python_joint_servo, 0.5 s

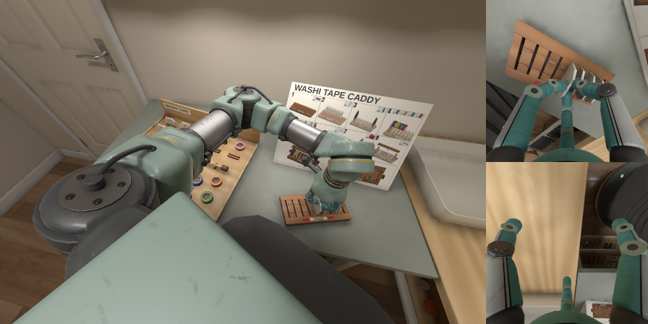R joints 84 94 -84 124 -125 108 86, 303 -470 150, 0 0 -100, 0 100 0, 142, tips 0 -82 147, 71 41 147, -71 41 147. L joints 76 22 -89 114 -148 113 70, 431 47 69, 12 1 -99, 96 26 12, 10, tips 0 15 147, 6 -4 144, -14 -8 146. Torso joints 365. Base. Head 42 52. Camera 81 48 594, 46 41 -78, 66 -75 0
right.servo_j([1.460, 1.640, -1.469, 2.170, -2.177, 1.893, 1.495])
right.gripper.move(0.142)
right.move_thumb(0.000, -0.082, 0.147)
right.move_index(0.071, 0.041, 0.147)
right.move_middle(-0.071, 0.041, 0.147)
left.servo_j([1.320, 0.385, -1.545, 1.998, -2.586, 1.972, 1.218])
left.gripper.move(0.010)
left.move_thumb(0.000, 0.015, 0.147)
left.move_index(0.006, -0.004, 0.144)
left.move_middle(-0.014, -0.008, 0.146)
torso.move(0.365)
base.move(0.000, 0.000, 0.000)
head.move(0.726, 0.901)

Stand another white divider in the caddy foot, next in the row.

left.servo_j([1.299, 0.395, -1.538, 1.995, -2.585, 1.951, 1.215])
left.gripper.move(0.000)
left.move_thumb(0.000, 0.012, 0.146)
left.move_index(-0.003, 0.001, 0.138)
left.move_middle(-0.008, -0.010, 0.145)
head.move(0.724, 0.900)
